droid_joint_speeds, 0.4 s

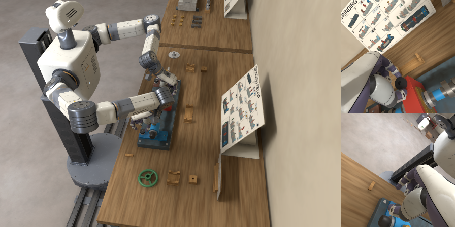R joints 119 45 -122 92 -46 108 42, 447 -280 182, 0 0 -100, -100 1 0, 22, tips 15 21 124, 15 72 125, 6 44 74, -10 40 66, -21 39 60. L joints 96 22 -91 109 59 -88 88, 534 0 154, 0 0 -100, -100 0 0, 15, tips 14 -25 124, 16 -66 125, 6 -44 69, -10 -42 62, -21 -41 56. Torso joints 636. Base. Camera 691 -1043 1145, -10 67 -74, 99 14 0

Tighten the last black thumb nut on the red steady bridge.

[0.00, 0.00, 0.00, 0.00, 0.00, 0.00, 0.00, 0.78, 0.000, 0.000, 0.000, 0.000, 0.000, 0.000, 0.000, 0.000, 0.000, 0.000, 0.000, 0.000, 0.000, 0.000, 0.000, 0.00, 0.00, 0.00, 0.00, 0.00, 0.00, 0.00, 1.00, -0.007, -0.031, -0.008, 0.007, 0.034, -0.011, 0.000, 0.000, 0.000, 0.000, 0.000, 0.000, 0.000, 0.000, 0.000, 0.000, 0.000, 0.000, 0.000]
